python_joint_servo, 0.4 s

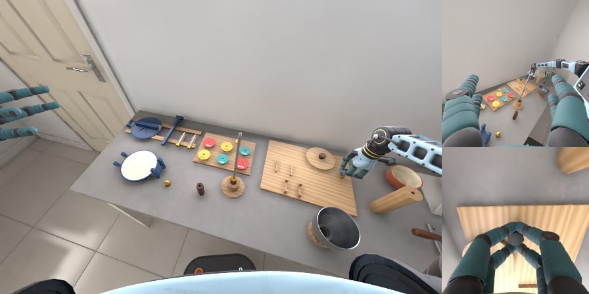R joints 65 75 -92 70 -87 62 17, 428 -549 840, 0 0 -100, -92 38 0, 0, tips 19 -4 130, 19 6 131, -19 5 130, -19 -5 130. L joints 2 50 37 100 -47 91 -128, 412 346 1231, 34 -94 -7, -90 -34 26, 112, tips 19 66 131, 19 -66 131, -19 -66 131, -19 66 131. Torso joints 754. Base. Camera 128 -5 1446, 61 -4 -79, -7 -100 0
right.servo_j([1.131, 1.310, -1.612, 1.222, -1.517, 1.089, 0.293])
right.gripper.move(0.000)
right.move_thumb(0.019, -0.004, 0.130)
right.move_index(0.019, 0.006, 0.131)
right.move_middle(-0.019, 0.005, 0.130)
right.move_ring(-0.019, -0.005, 0.130)
left.servo_j([0.044, 0.868, 0.648, 1.754, -0.829, 1.586, -2.233])
left.gripper.move(0.112)
left.move_thumb(0.019, 0.066, 0.131)
left.move_index(0.019, -0.066, 0.131)
left.move_middle(-0.019, -0.066, 0.131)
left.move_ring(-0.019, 0.066, 0.131)
torso.move(0.754)
base.move(0.000, 0.000, 0.000)

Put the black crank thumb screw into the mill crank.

right.servo_j([1.219, 1.518, -1.541, 1.395, -1.539, 1.242, -0.159])
right.gripper.move(0.001)
right.move_thumb(0.019, 0.020, 0.115)
right.move_index(0.019, -0.030, 0.104)
right.move_middle(-0.019, -0.029, 0.104)
right.move_ring(-0.019, 0.030, 0.103)
left.servo_j([0.043, 0.868, 0.649, 1.755, -0.829, 1.586, -2.233])
